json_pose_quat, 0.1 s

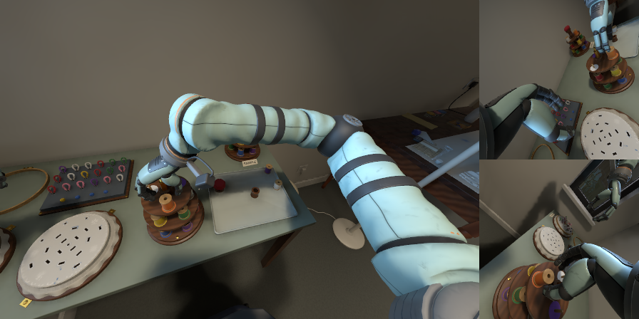R 444 38 199, 6 -3 -100, 15 99 -2, 40, tips 12 13 105, 20 65 105, 6 66 105. L 466 295 272, 0 -1 -100, -82 57 0, 39, tips 12 -13 104, 20 -65 105, 5 -65 105. Base. Head -20 31. Camera 212 -29 519, 64 -29 -71, -33 -94 9
{"right": {"position": [0.444, 0.038, 0.199], "rotation": [0.029, 0.074, 0.997, -0.013], "gripper": 0.040, "thumb": [0.012, 0.013, 0.105], "index": [0.020, 0.065, 0.105], "middle": [0.006, 0.066, 0.105]}, "left": {"position": [0.466, 0.295, 0.272], "rotation": [0.002, 0.464, -0.886, 0.004], "gripper": 0.039, "thumb": [0.012, -0.013, 0.104], "index": [0.020, -0.065, 0.105], "middle": [0.005, -0.065, 0.105]}, "base": [0.000, 0.000, 0.000], "head": [-0.346, 0.546]}

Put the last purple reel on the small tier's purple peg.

{"right": {"position": [0.453, 0.013, 0.213], "rotation": [0.029, 0.091, 0.995, -0.010], "thumb": [0.013, 0.013, 0.105], "index": [0.020, 0.066, 0.105]}, "left": {"thumb": [0.013, -0.014, 0.104], "index": [0.020, -0.066, 0.105]}}
